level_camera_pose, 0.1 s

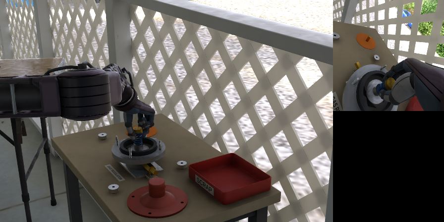R -89 523 1176, 1 100 0, 61 0 79, 15, tips 13 25 104, 20 52 105, 5 52 105, -8 34 52, -18 33 47. Base. Camera 613, -1 36 93, 100 3 0
R478631544501600500561500579015t500500500i500500500m500500500r500500500l500500500 B500500500

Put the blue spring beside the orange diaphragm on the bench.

R478631544501600500561500579000t501511497i499493498m500495498r500500498l500500498
